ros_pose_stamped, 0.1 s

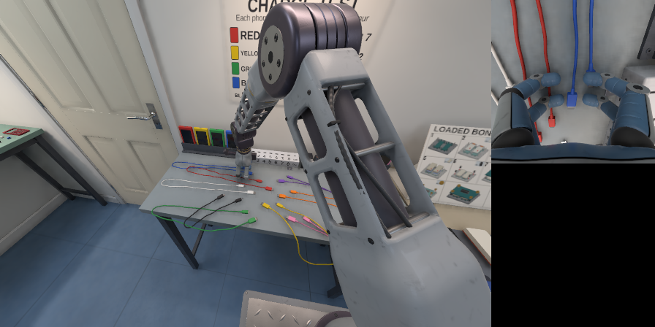R 827 290 852, 10 0 -99, 99 -3 10, 29, tips 18 -24 131, 18 21 130, -18 22 131, -18 -22 131. Base. Head 9 42. Camera 281 202 1415, 73 11 -67, 15 -99 0
pose: {position: {x: 0.8271, y: 0.2901, z: 0.8523}, orientation: {x: 0.718, y: 0.694, z: 0.037, w: 0.037}}
gripper: {position: 0.0293}
thumb: {thumb_x: 0.0184, thumb_y: -0.0240, thumb_z: 0.1311}
index: {index_x: 0.0184, index_y: 0.0214, index_z: 0.1299}
middle: {middle_x: -0.0184, middle_y: 0.0217, middle_z: 0.1307}
ring: {ring_x: -0.0184, ring_y: -0.0217, ring_z: 0.1307}
base: {forward: 0.0000, left: 0.0000, turn_left: 0.000}
head: {pan: 0.151, tilt: 0.740}

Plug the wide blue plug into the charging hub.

pose: {position: {x: 0.8271, y: 0.2901, z: 0.8453}, orientation: {x: 0.718, y: 0.694, z: 0.036, w: 0.036}}
gripper: {position: 0.0233}
thumb: {thumb_x: 0.0184, thumb_y: -0.0217, thumb_z: 0.1311}
index: {index_x: 0.0184, index_y: 0.0181, index_z: 0.1307}
middle: {middle_x: -0.0184, middle_y: 0.0167, middle_z: 0.1307}
ring: {ring_x: -0.0184, ring_y: -0.0167, ring_z: 0.1307}
head: {pan: 0.150, tilt: 0.740}
